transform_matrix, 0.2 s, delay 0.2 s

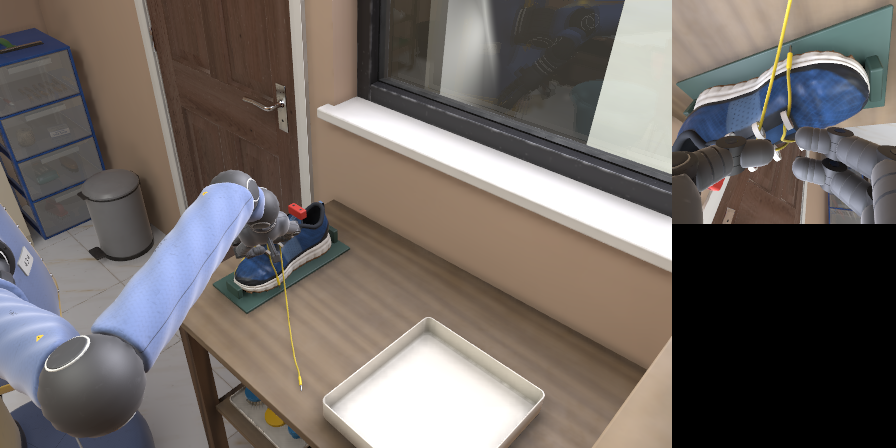R 668 -208 125, 19 58 -79, -98 13 -14, 17, tips 0 -20 158, 15 19 160, -15 19 161. Base. Camera 374 -1256 961, 33 74 -59, 91 -42 -2
matrix: -0.024 -0.982 0.189 0.668 -0.804 0.131 0.580 -0.208 -0.594 -0.138 -0.793 0.125; gripper: 0.017; thumb: 0.000 -0.020 0.158; index: 0.015 0.019 0.160; middle: -0.015 0.019 0.161
base: 0.000 0.000 0.000

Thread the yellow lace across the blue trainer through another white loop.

matrix: 0.004 -0.989 -0.146 0.674 -0.610 -0.118 0.784 -0.234 -0.792 0.086 -0.604 0.099; thumb: 0.000 -0.021 0.159; middle: -0.015 0.019 0.160
